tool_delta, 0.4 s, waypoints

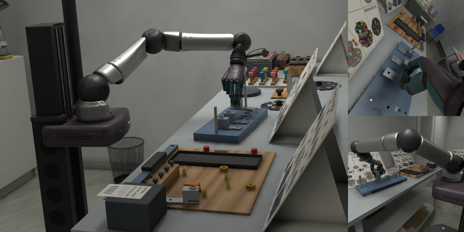R 215 471 1989, 0 100 0, -42 0 -91, 22, tips 15 28 124, 24 65 125, 6 65 126, -10 43 56, -22 42 51. Base. Camera 568, -2 25 97, 100 6 0

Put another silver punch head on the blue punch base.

R500500503500500500486t502529489i498487496m499485494r500500500l500500500
